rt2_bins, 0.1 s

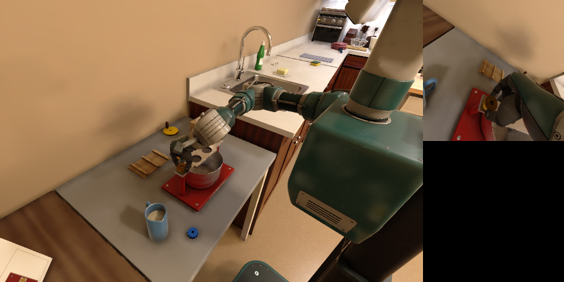R 440 113 154, 1 1 -100, 100 0 1, 16, tips 13 24 125, 17 65 124, 6 44 71, -10 42 61, -22 41 56. Base. Camera 49 450 627, 51 -63 -58, -75 -66 7

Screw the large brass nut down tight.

0 128 128 128 128 128 128 216 127 120 130 127 136 130 128 128 128 128 128 128 128 128 128 128 128 128
